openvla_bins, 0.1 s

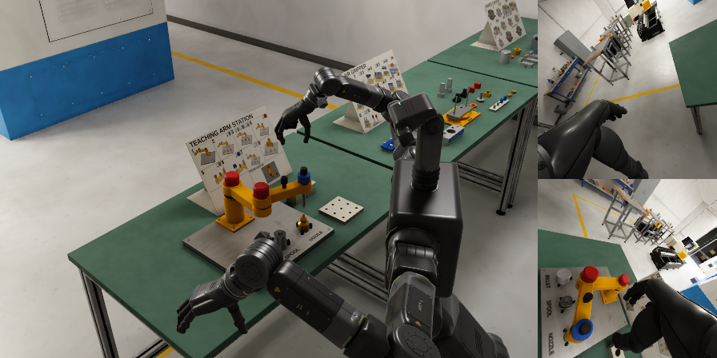R 83 -130 1834, 3 85 53, -100 1 4, 59, tips 15 9 124, 24 84 126, 6 84 125, -10 40 66, -21 40 59. L -109 296 1134, 3 85 53, 97 10 -22, 96, tips 15 12 123, 21 -106 124, 4 -106 125, -13 -107 122, -28 -104 102. Base. Camera 1234, -3 -85 -53

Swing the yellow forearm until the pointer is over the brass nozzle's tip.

127 129 128 128 128 128 158 128 128 128 128 128 128 128 128 128 128 128 128 128 128 128 128 128 128 128 128 128 255 128 128 128 128 128 128 128 128 128 128 128 128 128 128 128 128 128 128
